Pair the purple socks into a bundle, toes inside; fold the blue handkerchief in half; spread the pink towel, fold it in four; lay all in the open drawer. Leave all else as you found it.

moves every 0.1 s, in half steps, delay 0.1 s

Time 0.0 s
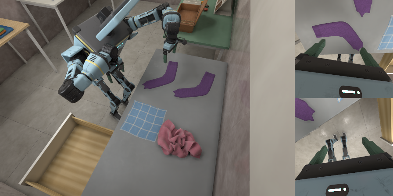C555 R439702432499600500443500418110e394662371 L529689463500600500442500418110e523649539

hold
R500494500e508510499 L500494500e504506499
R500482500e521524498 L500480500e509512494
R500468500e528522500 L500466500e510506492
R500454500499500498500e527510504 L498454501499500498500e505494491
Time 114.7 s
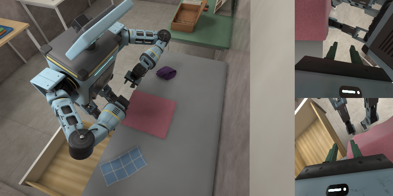C555 R431731375454587518563518575040e426657299 L454730438454587516418451528039e519672495

R587490472487538484500e494472497 L586492466493500479500
R592494472486540482500e497482499 L589494462492500477500
R593494471486542482500e502482504 L589496460492500477500
R594496473488540481500e505482504 L588498460492502477500
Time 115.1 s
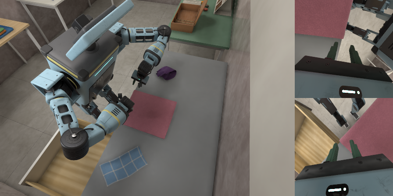C555 R446728370468593520580516557037e424650298 L469727432466593512412464530036e520666496

R594496473488540481500e513486511 L588498460492502477500
R594496473486540482497e515484512 L590496461491500475497
R592496472486540482500e520484517 L589496462492500477500
R592496472486540482500 L589496462492500477496
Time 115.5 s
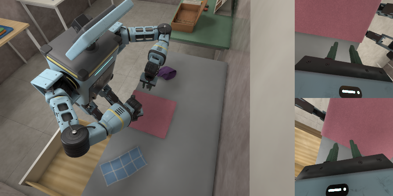C555 R467727364486597518595508529037e427647300 L489726424482598507407481532036e521662493

R594496473485540481500 L589496460491500475500
R594496473485540481497 L589496460491500475500e502486483
R594494473486540482500 L588496460492500477500e502486483
R592494472486540482500 L589498462492500477500e502492483
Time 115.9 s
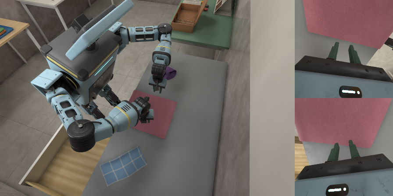C555 R489726357505600507600495495031e433645305 L510725414502600500406502533032e521659490

R588496474488538481500 L587498463492500477500e502496483
R580496476489534483500 L577496466491500480497e501498481
R549496485492522489500 L545496478495500487497
R516500496 L514500493497500495500
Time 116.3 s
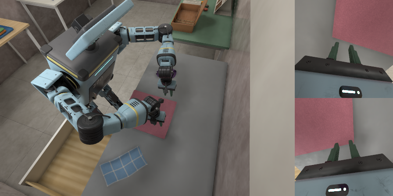C555 R506725353516599497594483471031e440644312 L527724407516599495407517533032e522658486

hold
L498500501
R500500500
hold
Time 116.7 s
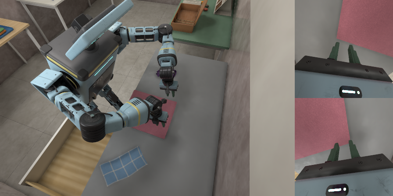C555 R510725351519598493592479466031e441644313 L530724406520598493408521532029e522658485

hold
hold
hold
hold
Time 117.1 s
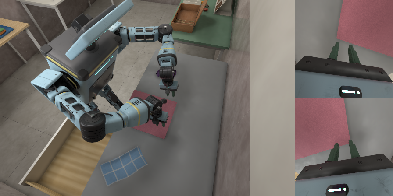C555 R511725351519598493592479466031e441644313 L531724406520598493408521532029e522658485

hold
R493514495493502488494 L495514487495504487494
R485526490490504476500 L489526474491506475500
R485534488490504472494 L485534472490508472494
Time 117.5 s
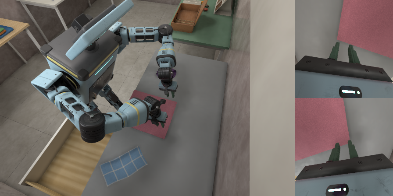C555 R510727351525596489590473466025e440644313 L530726404526596491410527533023e522659485

R490534489491504475500e493508490 L490536473489506474494
R497542495494502485494e501516497 L498544483493504486500
R505544497e509526504 L504544491497502495494
R509546495500500500495e510530506 L509546495
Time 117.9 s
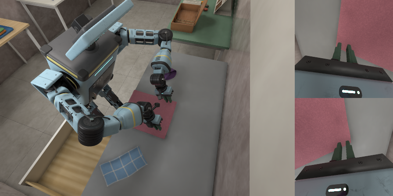C555 R508735349539591484584458466014e439646310 L528734399539591484416542534011e522664481

R511548494e510532506 L511546494500500500497
R522538491500500500497e512526510 L522536491
R535526486 L535526486500500500497
R549510481 L549514481
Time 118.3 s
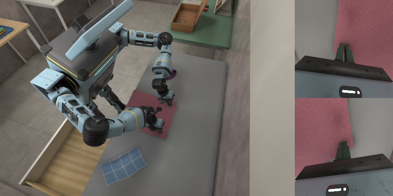C555 R512744347539591484584458466000e441653312 L532743397539591484416542534000e521669479

R557506475 L559510478
R562506472 L565512477e499500476
R564506471 L567512476e498500471
R563506474 L567512476
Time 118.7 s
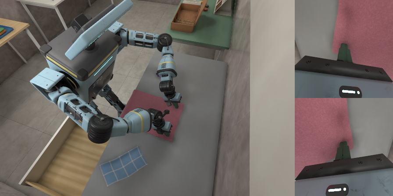C555 R524745342539591484584458466000e445656316 L544743392539590484416543534000e521669475

R563506474 L565512477
R565506473 L565512477
R565506473 L567514476
R564506471 L567514476
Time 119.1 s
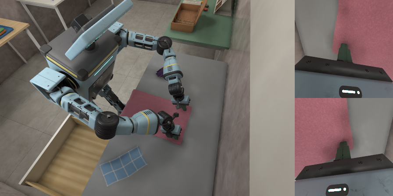C555 R537745337539591484584458465000e449661322 L557743387539591484416542534000e520670468

R562506472 L564512475
R558498476 L559506478501500502500
R546488480501500502500 L547494482
R520464491502500504500 L523468492502500504500e497480481
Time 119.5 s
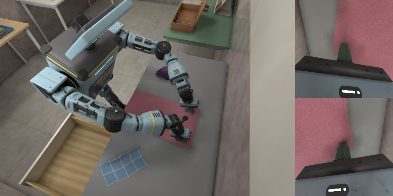C555 R549744332538591485584459465000e455669333 L570743382538591484416541534000e518672459

R493440504501500506508 L493442504503500505508e508460507
R464434512503500510500e482434453 L464434517503500510500
R436452520506500515518e473434440 L441452529506500515518
R416470526508500519500e466444436 L426470539508500519500
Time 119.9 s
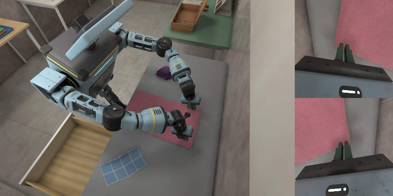C555 R548734332534593486586463465006e455663332 L568733383534593486414537535006e519666460

R401490532509500522512e462458441 L410488548509500522512
R393498534511500521500e461468444 L401498552510500524500
R391500533509500522511e460474449 L399498553510500524511
R391500533510500524500e464480458 L398498551510498524500
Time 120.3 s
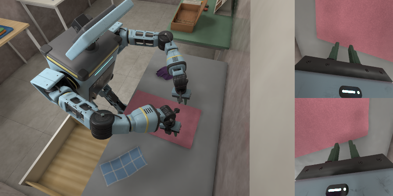C555 R525730339519598492591480463037e447652319 L547729394518598493409520537036e521661471

R393500534510500524509e464482462 L400498551509498522509
R403500531509500522500e471486470 L410498548509500520500
R416502526508500519500 L424500540508500519500
R451500514506500511500 L454498524505500513500
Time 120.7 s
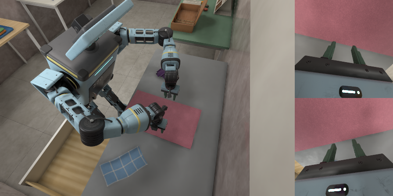C555 R503730346503600498593496463050e439648311 L527728405504600499407504538050e522661480

R483502507503502505500
hold
hold
R500500500
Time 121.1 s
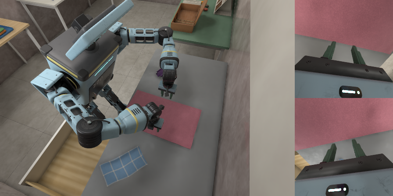C555 R499730347500600500592500462050e437648309 L524728407500600500407500538050e522661483

hold
R500512500 L502512499
R504532503 L504532498
R505550504 L505548497500502500500
R507556505 L508556498
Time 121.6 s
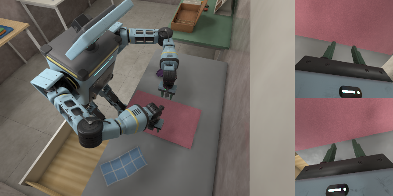C555 R499733347500600500592500462050e438650309 L524732406500600500407500538050e522663482

R505554504 L506554499
R502546504 L503548501
R501534502 L502534499
R500520500 L500520500
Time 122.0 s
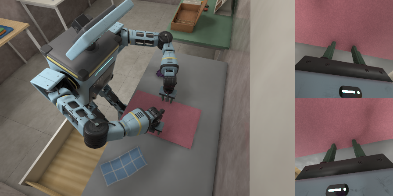C555 R500744348500600500592500462050e441657311 L525743406500600500408500538050e521669481

R500512500
L498510501
R500508500 L498508501
hold
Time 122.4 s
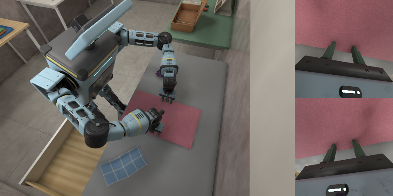C555 R500745348500600500592500462050e441658311 L525743406500600500408500538050e521669480

R500506500500500500494 L498506501500500500494
hold
R500506500500500500494 L500506500501500502494
R500506500500500500494 L500506500501500502494
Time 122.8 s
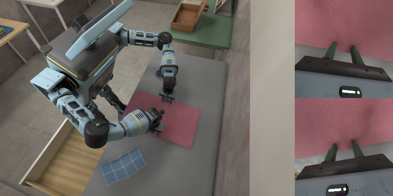C555 R500745348500600500592500462045e441658311 L525743406501600500408501538044e521669481

R500506500500500500494 L500506500500500500494
R500506500500500500494
R499506498500500500494 L499506503500500500494
R499506498500500500494
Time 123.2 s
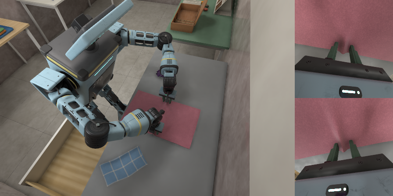C555 R500745348500600500592500462033e441658311 L525743406500600500408501538035e521669480

R499506498500500500494 L501506502501500502494
R500506500500500500494
R500506500500500500494 L500506500500500500494
R500506500500500500494
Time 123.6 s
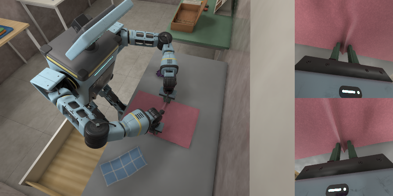C555 R500745348500600500592500462022e441658311 L525743406500600500408500539024e521669481

R499506498501500502494 L498506501501500502494
hold
R499506498500500500495 L501506502500500500495
hold
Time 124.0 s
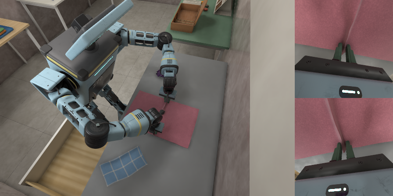C555 R501745348500600500592500462014e441658311 L525743406500600500408500539013e521670481

R499508498500500500497 L498506501500500500497
hold
R500506500498500501497
L500508500
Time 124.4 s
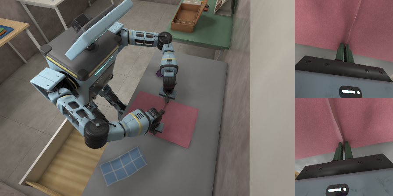C555 R500745348500600500592500462007e441658311 L525743406500600499408501539005e521670481

L501508502501500502497
L499506503501500502504
hold
R499506498501500502504 L500508500
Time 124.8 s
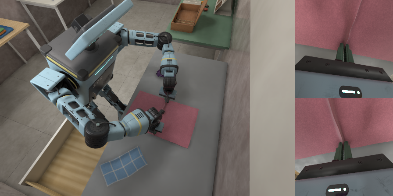C555 R500745348500600499592500462005e441658311 L525743406500600499408500539004e521670481

hold
hold
R500506500500500500500
hold
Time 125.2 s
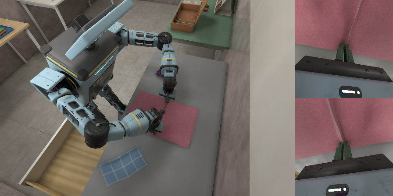C555 R500745348500600500592500462005e441658311 L525744406500600499408500539005e521670481

hold
hold
R501482497 L499482503
R501456497 L499458503
R504434498 L504436498502500499500
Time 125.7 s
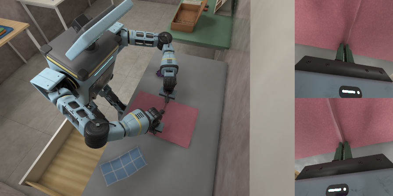C555 R500745348500600500592500462005e441657311 L525743406500600500408500539005e521669481

R508426498 L505430497
R520424491500500496500e496458500 L517426493500498496500
R533422485499500494500e497456504 L530424489497498495500
R545420478496498493500e503462510 L543420482496498493500e502454490
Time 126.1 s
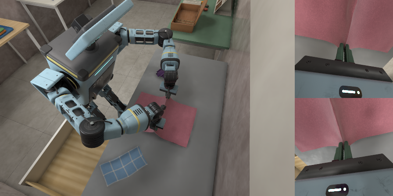C555 R502731348500600500592500462005e439650310 L526730406501600500408501539005e522662482

R551424477495496491500e507470514 L549422477497498490500
R558422476496498488500e507466517 L553422476496498488500
R557422475495498487500 L550424476495498487500
R555422476494498489500 L551424477495496487500
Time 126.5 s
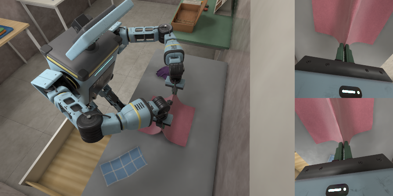C555 R514712342508600497593492463005e440642313 L537710401508600497407508537005e522653479

R557422475494498489500 L553422476496496488500
R557422475496498488500 L553424476496498488500
R557424475495498487500 L553424476496498488500
R550430478494498489500 L548430479496498488500
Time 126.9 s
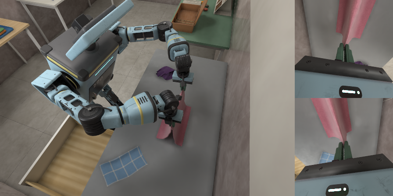C555 R526695337516599495592483465005e443637318 L548694396516598494408517535005e521646474

R543442482495498491500e518480534 L538442482495498491500e491466478
R526466489 L522466491497498495500e494478485
R509488495 L507488496
L502502499
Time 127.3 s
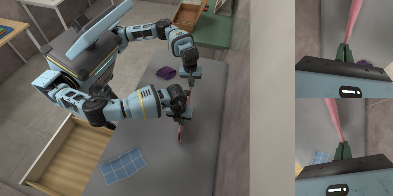C555 R535683333522597492591477467005e447633325 L556682393522597492408523533005e519640469

hold
hold
hold
R496502502 L496504502
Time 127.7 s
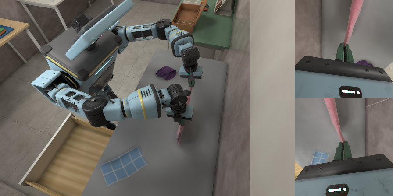C555 R535682333522597492591476467005e447634324 L556681392522597492409524533005e519640469

R481516508499500498500 L480516509499500498500
R462530513498500496500 L463530515498500496500
R449538518500498496500 L449536518
R441538522500498496500 L443538521499500498500
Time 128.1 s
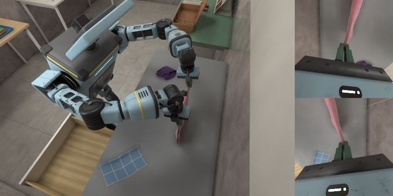C555 R531686335523597491591475467005e443633320 L552685394524597492409525533005e520642473

R436540525498500496500e460496458 L436540525498500496500
R430540526498500496500e457490462 L430540526497500495500
R426538528499500494500e456492464 L424538527499500494500e500500521
R422542528499500494500e457498466 L420540529499500494500e502510529
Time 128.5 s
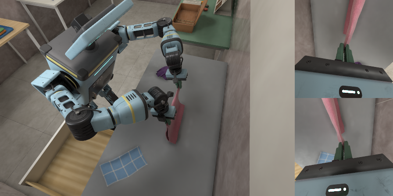C555 R517694340527596490590471468005e434632310 L538693399527596490410529532005e521644482

R422546528499500494500 L423542529496500493500e501518524
R427542529498500492500 L426542528496500493500
R429554528496500493500 L428554527498500492500
R432562525495500491500 L432560525498500492500
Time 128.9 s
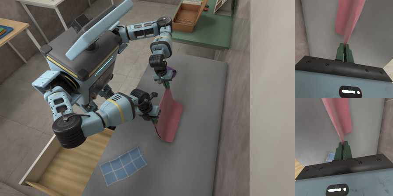C555 R503702345532594489589466468005e425632303 L524701404532594488411534532005e521647487

R435564523497500490500 L435562523497500490500
R440568523497500490500 L439568521496500488500
R445572520496500488500 L445572520495500487500
R452576516495500487500 L450574517495502487500e501546472
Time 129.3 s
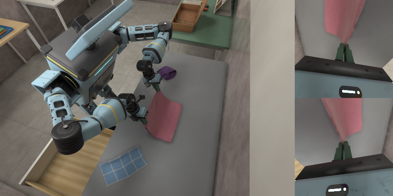C555 R486717351539591486586458469005e423639299 L508716410540591486414542530005e522655485

R462576513496500488500 L460574514496502488500e498548471
R470572511495500491500 L468570512498500492500e496552475
R480564509 L480564509498500496500e496546484
R488552504499498498511 L487554505499500498511
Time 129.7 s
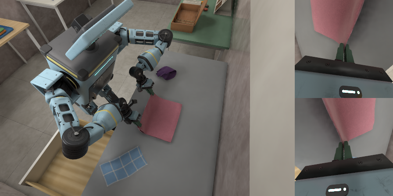C555 R477733354547587483582451470005e426651299 L499732413547587483418550530005e521665480

R492530502 L491532505
R492510502500500500519 L490510503500500500522
R488502504 L490500503
R487504505501500502500e501500502 L487502505501500502500
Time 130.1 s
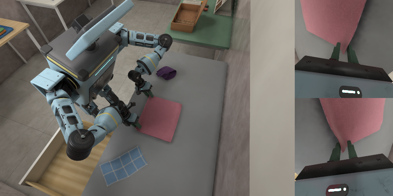C555 R475740355547586483582450471022e426657299 L497739414548586483419550529022e521671478

R475508509504500507500e501496502 L475508509503500510500
R466510513506500515500 L466510513507500517500
R465500514508500523500 L465498514509500522500
R468480512510500528500 L468480512510500527500
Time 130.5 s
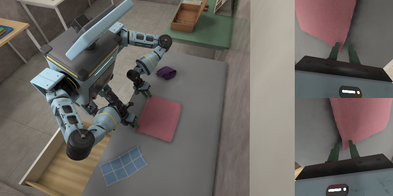C555 R470742357542589485584455470030e427656299 L491740416542590485416544530030e520672478

R481454510511500533500 L482456505511500533500
R492436511513504534500 L498440496513502534500
R502444512514518527500 L524444481512516527500
R509466513512532519500 L549462465509532518500
